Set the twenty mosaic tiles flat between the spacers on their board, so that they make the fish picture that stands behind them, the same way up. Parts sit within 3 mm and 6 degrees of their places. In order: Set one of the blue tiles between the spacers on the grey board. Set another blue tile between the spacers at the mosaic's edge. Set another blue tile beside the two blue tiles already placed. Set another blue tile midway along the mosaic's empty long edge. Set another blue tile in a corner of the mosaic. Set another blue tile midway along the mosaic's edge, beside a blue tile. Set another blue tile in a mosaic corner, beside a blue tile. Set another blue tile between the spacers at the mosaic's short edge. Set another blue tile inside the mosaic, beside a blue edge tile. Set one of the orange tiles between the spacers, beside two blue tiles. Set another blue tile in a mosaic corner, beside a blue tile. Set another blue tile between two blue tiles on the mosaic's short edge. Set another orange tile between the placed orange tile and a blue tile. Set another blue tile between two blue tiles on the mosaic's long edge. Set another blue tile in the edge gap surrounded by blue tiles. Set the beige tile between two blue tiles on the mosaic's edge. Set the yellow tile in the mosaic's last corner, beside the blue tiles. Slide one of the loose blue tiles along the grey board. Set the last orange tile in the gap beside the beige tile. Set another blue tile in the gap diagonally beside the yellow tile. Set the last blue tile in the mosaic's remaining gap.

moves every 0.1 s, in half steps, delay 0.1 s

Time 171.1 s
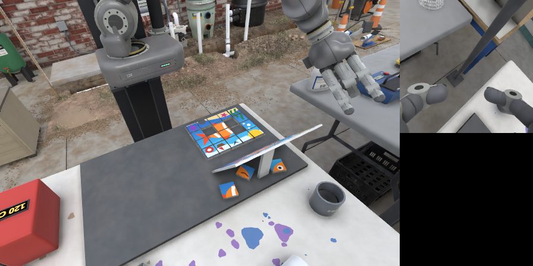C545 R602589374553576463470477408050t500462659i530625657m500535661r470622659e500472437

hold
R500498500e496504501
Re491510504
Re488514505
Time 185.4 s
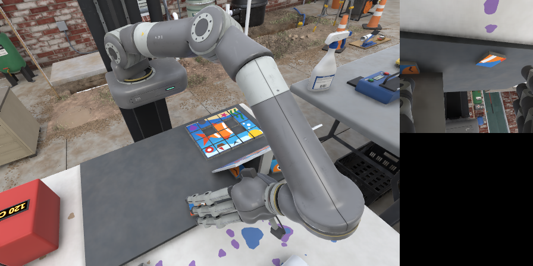C545 R507628321446568550424486437152t500407676i530592677m500591678r470592678e507543369

Rt500475482i500522486m500519489r500518489
Rt500480484i500518488m500518488r500517488
Ri500512491m500513490r500513490
hold
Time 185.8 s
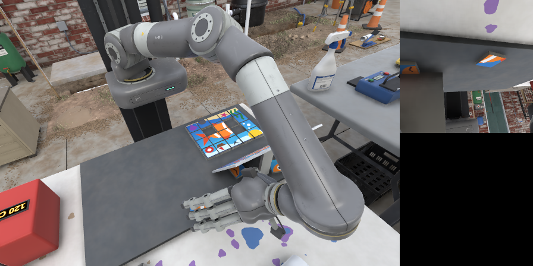C545 R507628321446568550424486437152t500384659i530614664m500613665r470612665e507543369

hold
hold
R486500482497492495500
R472500462494484490500e500486508
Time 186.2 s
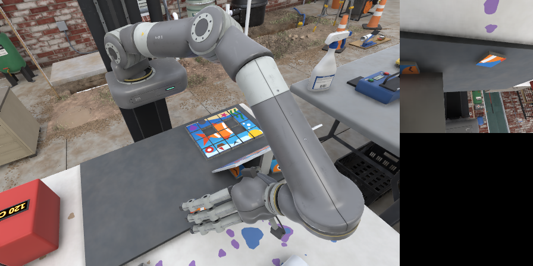C545 R506628320446568549424486436152t500380656i530618660m500618660r470618660e507543369

R459500447490476483500e500470510
R456500436485468476500e493448513
R460498435485460470500
R471496442486454464500
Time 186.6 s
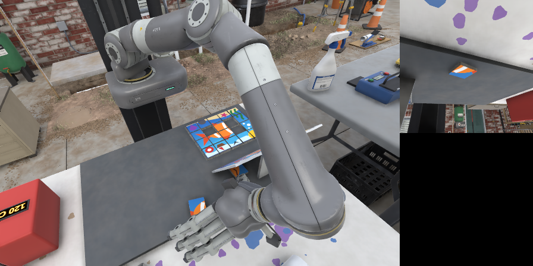C545 R498629307449579533437492422152t500380656i530618660m500618660r470618660e506537371

R488492458489452460500
R500492473491452461500
R510492486495454462500
R518490494498456465500
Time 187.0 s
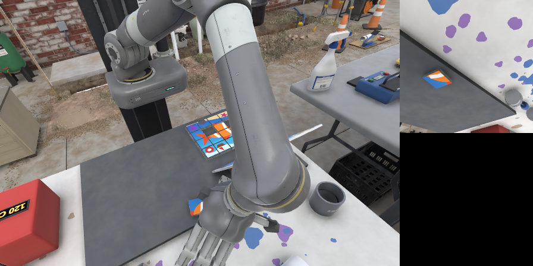C545 R496628298469595511473502404152t500380656i530618660m500618660r470618660e497515375

R522490501500458465500
R525490506502458466500
R530490511503454464500
R534490514505452462500
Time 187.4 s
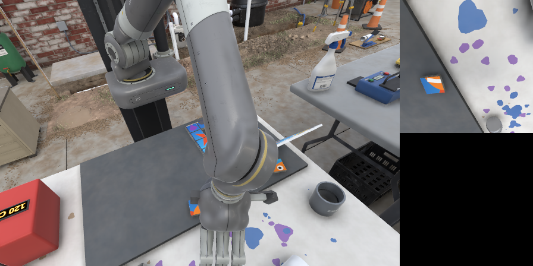C545 R502626299490599506504506400152t500380656i530618660m500618660r470618660e489505376

R539490518507450463500
R543492519509450461500
R549496520512450460500
R550498522513450456500
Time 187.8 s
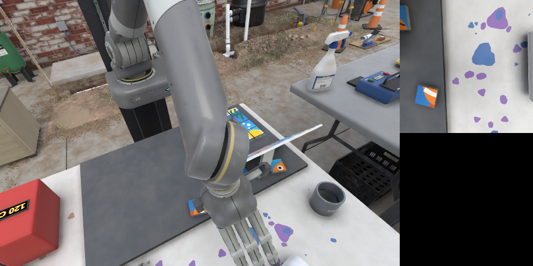C545 R513625304518597514548504413152t500380656i530618660m500618660r470618660e472499369

R556502522515454454500
R563508521517458455500
R570518523522464454500
R578526527524474452500
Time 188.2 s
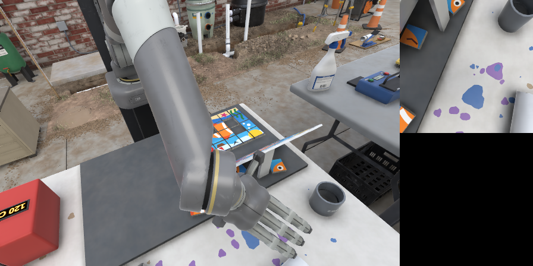C545 R526625309539587532572493431152t500380656i530619660m500618660r470618660e465504360

R582536536525490457500e490582440
R584542545528506461500e495576453
R571540556528518470500
R551534560524526479500
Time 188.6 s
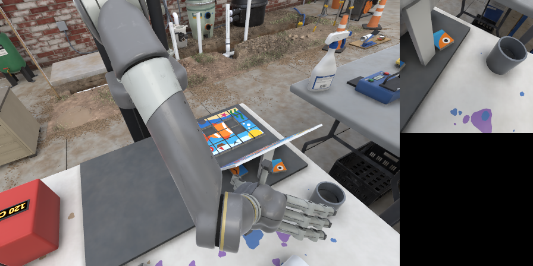C545 R544633318560564549572483433152t500380656i530619660m500618660r470618660e463521347

R533524559520528486500
R519516550516524492500
R507508529509514496500
R502502511
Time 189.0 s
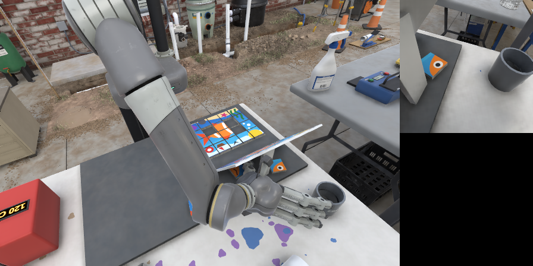C545 R551637330574551544557487419152t500380656i530619660m500618660r470618660e459524344

hold
hold
R500512500
R500522500
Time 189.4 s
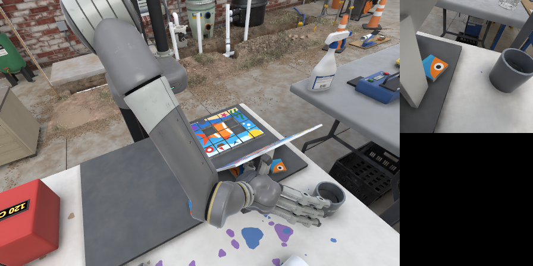C545 R551637330574551544557487419152t500380656i530619660m500618660r470618660e459523344

R500518500
R500510498
R497504497
R491502496
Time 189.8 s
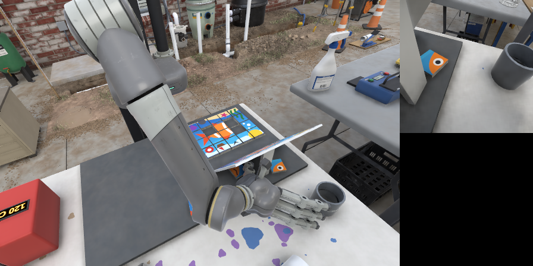C545 R551641330574551544557487419152t500380656i530619660m500618660r470618660e459527343

R491500494
R494498492
R494500490
R491500487
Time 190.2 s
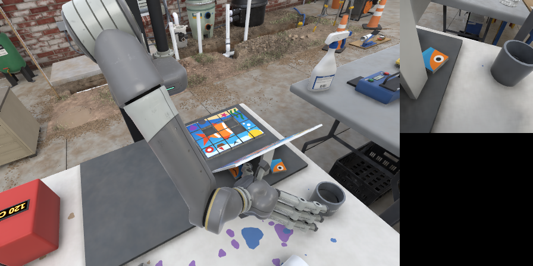C545 R550641328574551544557487419152t500380656i530619660m500618660r470618660e458527343

R487500485
R488500483
R490500483
R493500488
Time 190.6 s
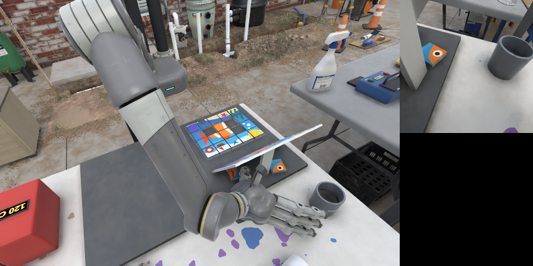C545 R547641324574551544557487419152t500380656i530619660m500618660r470618660e457528342

R496500493
R498500493
R501500496
R504498499
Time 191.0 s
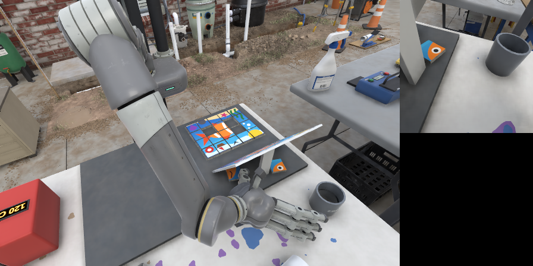C545 R546641323574551544557487419152t500380656i530619660m500618660r470618660e457528341

R504488499
R503474497
R497456487
R493448478
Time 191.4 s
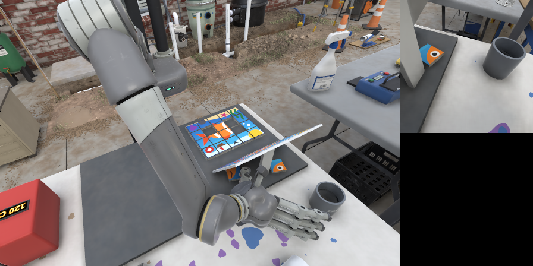C545 R547637322574551544557487419152t500380656i530619660m500618660r470618660e457527342

R496464483
hold
hold
hold
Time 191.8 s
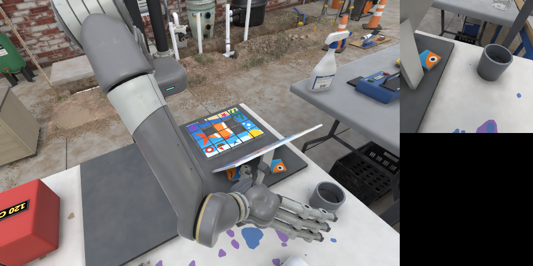C545 R546631319574551544557487419152t500380656i530619660m500618660r470618660e456523344

R495498497499494498500
R490496491495486497500
R479492485496478499500
R471490483500476502500
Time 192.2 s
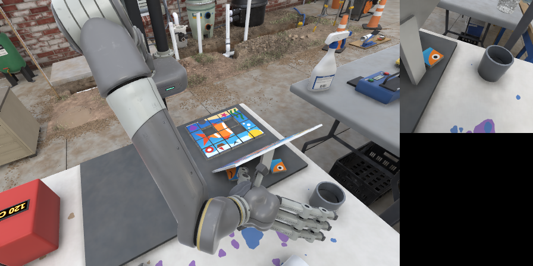C545 R544630318571551548563484424152t500380656i530619660m500618660r470618660e455524343

R469492482503480505500
R473494485506486508500
R485498492505492505500
R497500497
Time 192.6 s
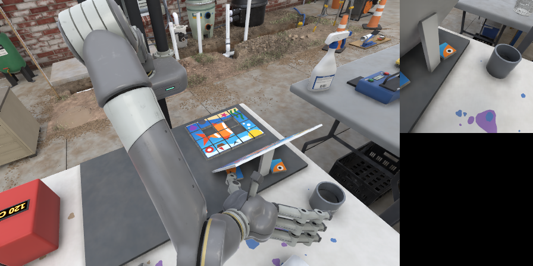C545 R538628315562553559573489433152t500380656i530619660m500618660r470618660e456530341

hold
hold
R510506511497500497500
R521514522493502496500
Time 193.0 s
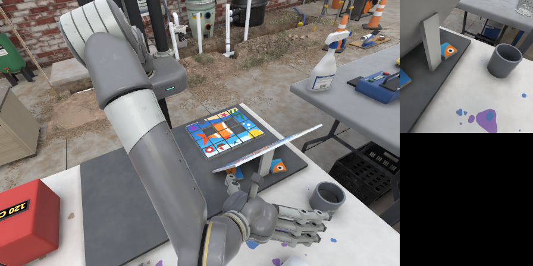C545 R539629316562553558573488433152t500380656i530619660m500618660r470618660e457530341

R532522530495510497500e512482511
R533528535499516498500
R528534536502522500500
R521536534505524503500
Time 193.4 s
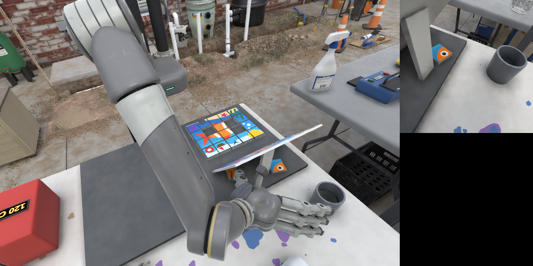C545 R545634322567552552567486427152t500380656i530619660m500618660r470618660e458527342

R508526533509518506500
R501516529511512507500
R498506516505508505500
R499502506501502502500
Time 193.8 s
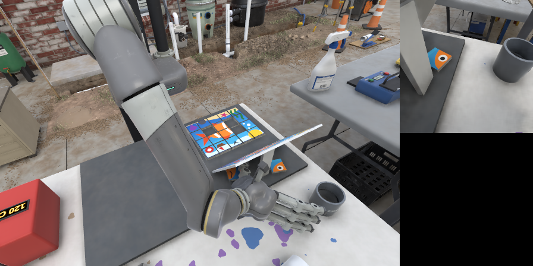C545 R547640329572553546557493418152t500380656i530619660m500618660r470618660e459525343

hold
R500500500
R500500500
R500508500
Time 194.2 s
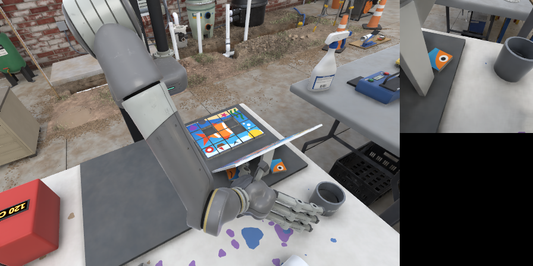C545 R547639329571553546557494418152t500380656i530619660m500618660r470618660e459525343

R500518500
R500518498
R499510498
R494504499
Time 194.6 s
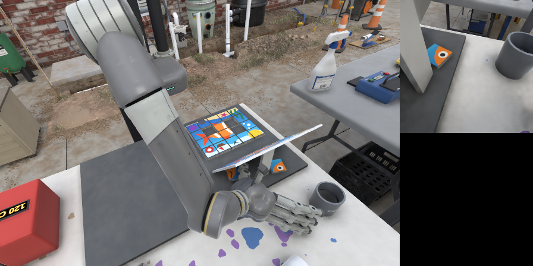C545 R547643328571552547558494419152t500380656i530619660m500618660r470618660e459528342

R490500500
R490500498
R491500496
R487500495
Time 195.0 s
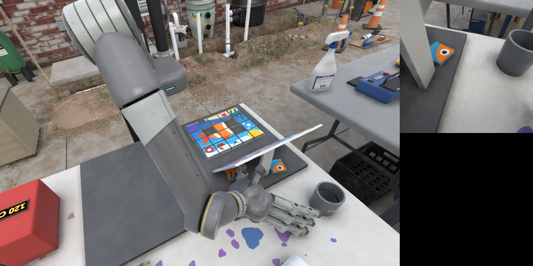C545 R545643328571553546558494418152t500380656i530619660m500618660r470618660e458528342

R482500491
R478500490
R478500489
R478500490
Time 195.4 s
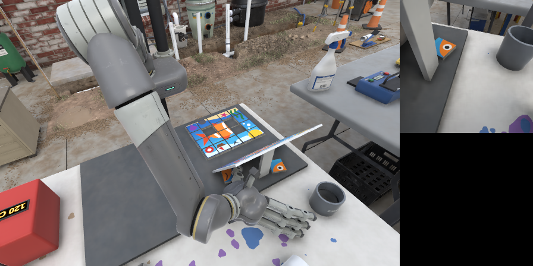C545 R541643326571553546557494418152t500380656i530619660m500618660r470618660e456527342

R476500490
R476500488
R476500488
R476500490
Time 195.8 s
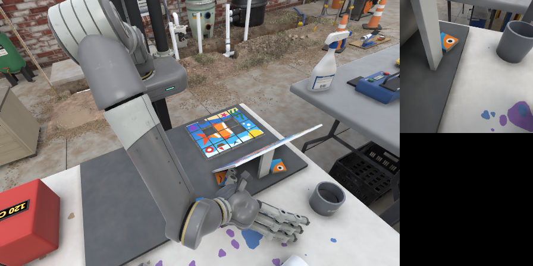C545 R536643324571553546557494418152t500380656i530619660m500618660r470618660e453527341

R478498490
R480500491
R485500492
R489500495
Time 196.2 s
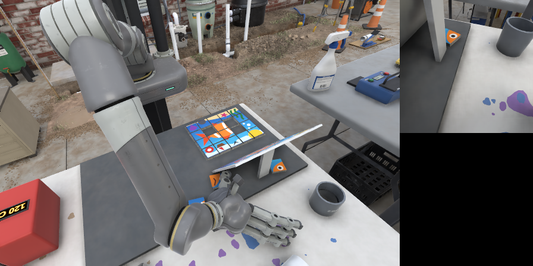C545 R531643322571553546557494418152t500380656i530619660m500618660r470618660e450528340

R493500496
R500500500
R506500501
hold
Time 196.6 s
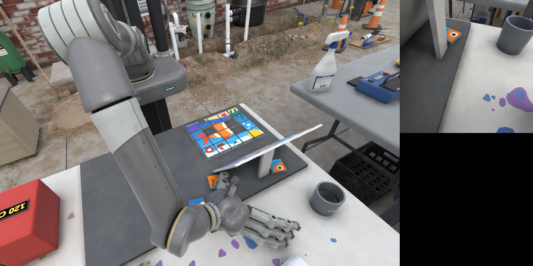C545 R530643321571553546557494418152t500380656i530619660m500618660r470618660e450528340

hold
R500500500
hold
R502498500500498500500
R513490499500488500500
R521482497502478500500
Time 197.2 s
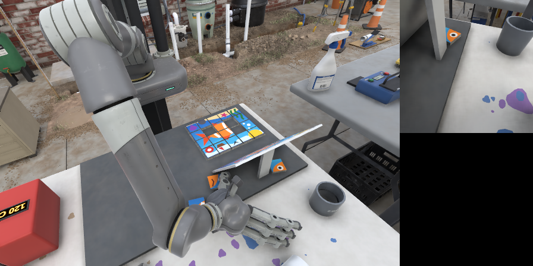C545 R531643321571553547558494419152t500380656i530619660m500618660r470618660e450528340

R508484492502468500500
R480488489500464502500
R450490494496474501500
R435488505496488501500
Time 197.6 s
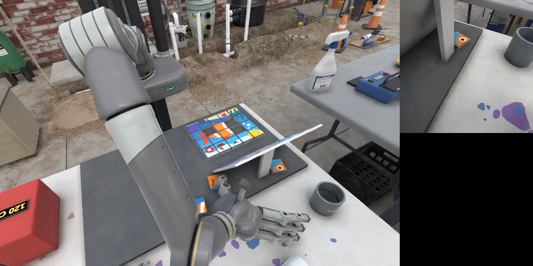C545 R531639320558553562575495434152t500380656i530619660m500618660r470618660e455534339

R442484519496500499500e473456510
R461486525496506499500
R479492520
hold
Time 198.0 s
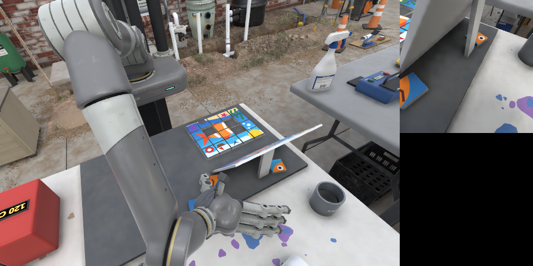C545 R519637323557555561576492436152t500380656i530619660m500618660r470618660e449526341

hold
hold
R490500491495504511500
R479502478492508523500
